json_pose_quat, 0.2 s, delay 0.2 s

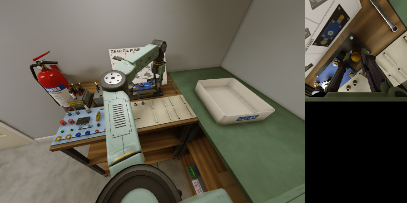R 828 -232 83, 0 0 -100, -77 -63 0, 27. Camera 234 -23 512, 68 -20 -70, -28 -96 0
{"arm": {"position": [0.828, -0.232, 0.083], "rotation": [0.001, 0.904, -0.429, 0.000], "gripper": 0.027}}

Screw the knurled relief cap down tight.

{"arm": {"rotation": [0.001, 0.640, -0.768, 0.000], "gripper": 0.019}}
